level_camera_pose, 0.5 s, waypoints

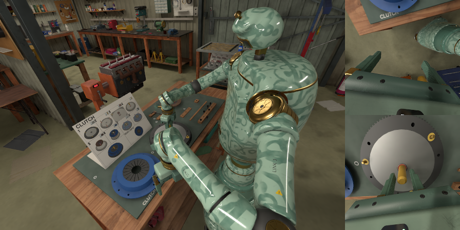R -66 658 761, 0 100 0, 41 -1 91, 38. L -32 543 321, 0 100 -1, 87 0 49, 110. Base. Camera 750, -4 59 80, 100 7 0
R483664440500600500541499591038 L492636330500600499587500549110 B500500500

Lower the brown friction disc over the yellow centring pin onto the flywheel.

R483658441500600500541500591047 L492636331
